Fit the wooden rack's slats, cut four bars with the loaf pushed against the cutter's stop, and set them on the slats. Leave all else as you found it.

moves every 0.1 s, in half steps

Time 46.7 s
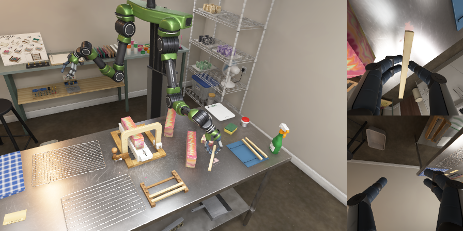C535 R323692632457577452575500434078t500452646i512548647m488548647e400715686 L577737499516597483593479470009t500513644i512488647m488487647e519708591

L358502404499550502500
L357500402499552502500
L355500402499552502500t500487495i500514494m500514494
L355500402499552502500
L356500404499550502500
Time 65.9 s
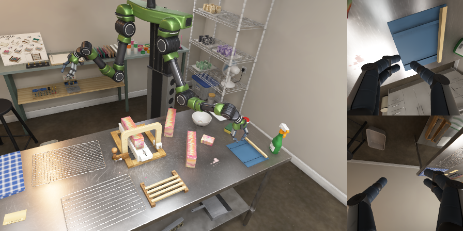C535 R323692632457577452575500434078t500452646i512548647m488548647e400715686 L626736533521597492597480513020t500519645i512482646m488482647e538704595

L647498593501456496500
L638502589498458494500
L626508582498462494500
L601522566499468496500
L574536550499476498500
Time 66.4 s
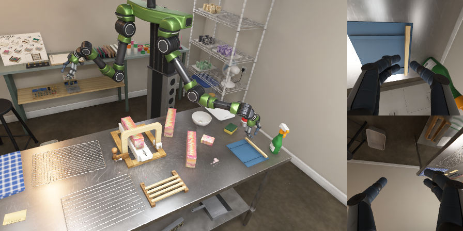C535 R323692632457577452575500434078t500452646i512548647m488548647e400715686 L654738550525597498589478541020t500519645i512482646m488482647e554693594

L544552532499486498500
L522564519
L506572507
L501570504
L501550502
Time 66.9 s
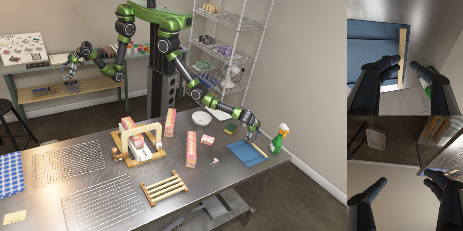C535 R323692632457577452575500434078t500452646i512548647m488548647e400715686 L660752554525597500586478546020t500519645i512482646m488482647e559689593

hold
L499508502
hold
hold
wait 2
L499512502
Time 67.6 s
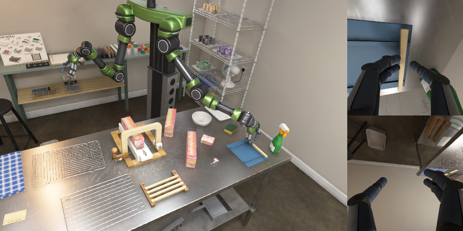C535 R323692632457577452575500434078t500452646i512548647m488548647e400715686 L660754554526597499586478546020t500519645i512482646m488482647e560688593

L497524503500498500500
L497528503
L497524503
L499516502
hold
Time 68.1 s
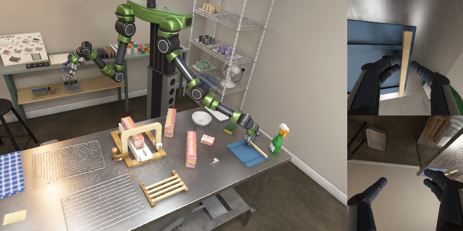C535 R323692632457577452575500434078t500452646i512548647m488548647e400715686 L659759554525597500586477547020t500519645i512482646m488482647e561687592

L499504502
L499500502500500500500
hold
Lt500497500i500504500m500505500
Lt500496500i500505500
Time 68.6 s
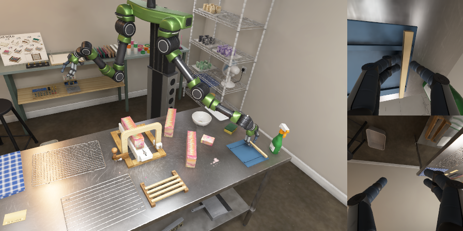C535 R323692632457577452575500434078t500452646i512548647m488548647e400715686 L659760554526597500586477547017t500518645i512484647m488484647e561687592

Lm500505500
Lt500496500i500505500m500506500
Lt500501500i500501500m500503500
Lt500495498i500504498m500505498
Lt500489495i500508496m500508496
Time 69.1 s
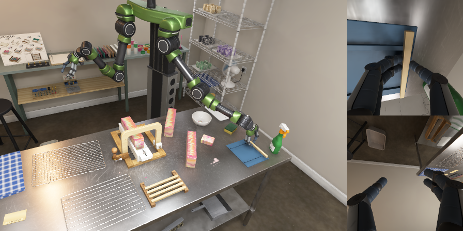C535 R323692632457577452575500434078t500452646i512548647m488548647e400715686 L659760554525597500586477547011t500516645i512487646m488488647e561687592

Lt500483493i500511495m500511495
Lt500485494m500511495
Li500511496m500512495
hold
hold
R501496504 L501494504
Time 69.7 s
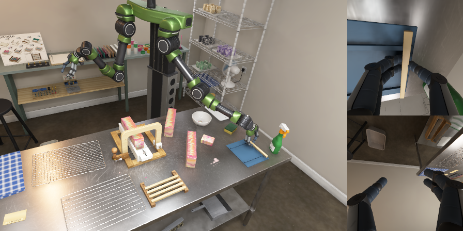C535 R323692632457577452575500434078t500452646i512548647m488548647e400715686 L659760554525597500586477547009t500513644i512487646m488488647e561687592

R501484504e500484500 L501482504e502482499
R501466504e500466500 L501464502e502464499
R499446504e497450497 L499446502e500452500
R499434504e492442492 L499432502e498448501
R499434504e494442491 L499432504e498448501
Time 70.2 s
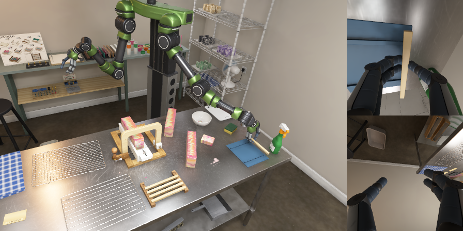C535 R323683632457577452575500434078t500452646i512548647m488548647e400709685 L659751554525597500586477547009t500513644i512487646m488488647e560681592

R499440502e497444497 L499438502e500446500
R501444502e500446500 L499442502e502444499
R501446502e502446499 L501444502e501442498
R501450504e505448503 L501448502e503440497
R499464504e508454508 L501460504e505442496
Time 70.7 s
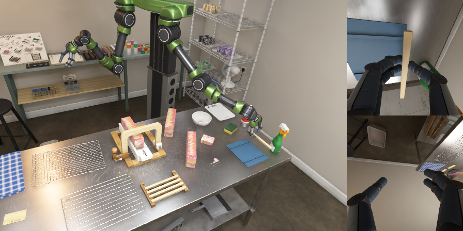C535 R323672632457577452575500434078t500452646i512548647m488548647e399697685 L660740554526597500586477547009t500513644i512487646m488488647e560670592

R499480504 L499478504e505460496
hold
hold
hold
L474482486500508500500
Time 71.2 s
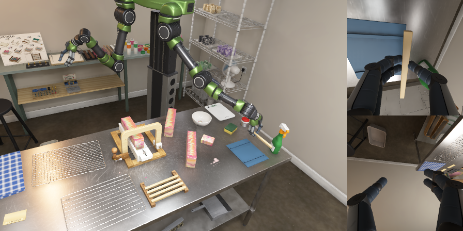C535 R323671632457577452575500434078t500452646i512548647m488548647e400694686 L659738554525597500586477546009t500513644i512487646m488488647e561665592

L443470472500516500500
L403470450500528500500
L375478437500538500500t500488495i500512495m500513494
L355488425500544500500
L350494421500546500500
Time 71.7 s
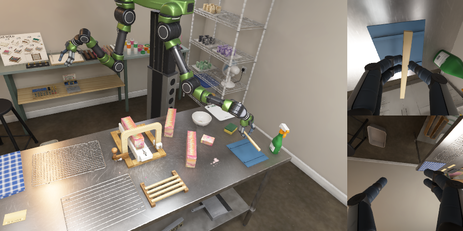C535 R323671632457577452575500434078t500452646i512548647m488548647e400694686 L638734542525597495594477526009t500514644i512487646m488488647e544679596

L349496419501546502500
L350496421501546502500
L350496421499546502500
L350496421499544502500
L349496419499544502500
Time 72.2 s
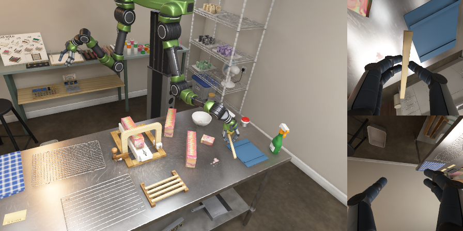C535 R323671632457577452575500434078t500452646i512548647m488548647e400694686 L607734524522597488597478495009t500514644i512487646m488488647e527688600

L349496419501546502500
L349496419500546500500
L349496419500546500500
L350496421499546502500
L350496421499546502500
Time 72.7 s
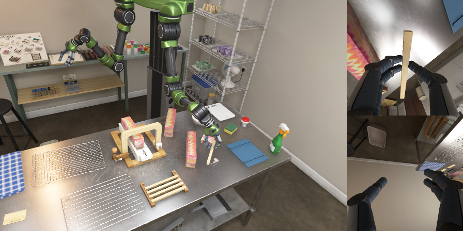C535 R323671632457577452575500434078t500452646i512548647m488548647e400694686 L576734507516597482591478464009t500514644i512487646m488488647e516691601

L350496421499546502500
L349496419501546502500
L349494419501546502500
L349494419499546502500
L349496419499546502500
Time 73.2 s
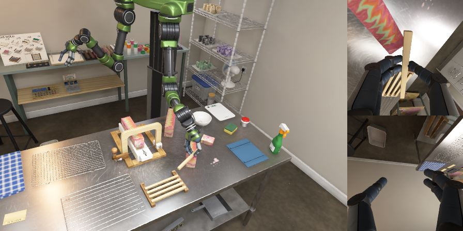C535 R323671632457577452575500434078t500452646i512548647m488548647e400694686 L545733489509597478575479437009t500514644i512487646m488488647e509691598

L351496418499546502500
L354498421499544502500
L362502426499542502500
L382512439501536502500
L408524450500528500500
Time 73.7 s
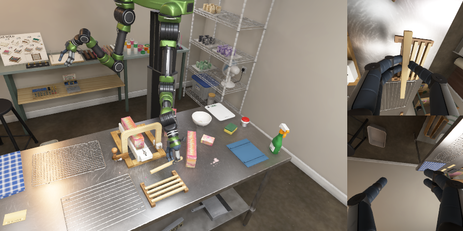C535 R323671632457577452575500434078t500452646i512548647m488548647e400694686 L517735474502597477553480418009t500514644i512487646m488488647e504687588

L440542469498518501500
L465556485498510501500
L484564496
L494570500
L499574502
